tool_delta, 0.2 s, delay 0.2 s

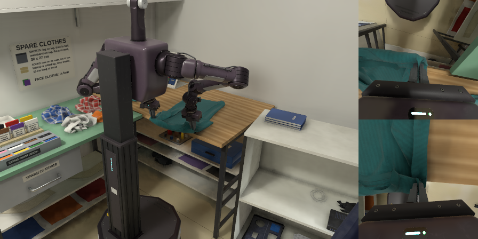R 99 809 1583, 14 96 24, 87 0 -50, 4. L -151 809 1726, 13 96 24, -87 0 49, 4. Base. Camera 1661, 1 43 90, 100 -2 0

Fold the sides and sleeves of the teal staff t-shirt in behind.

R528500506500498500502 L473500506500503500496 B500500500
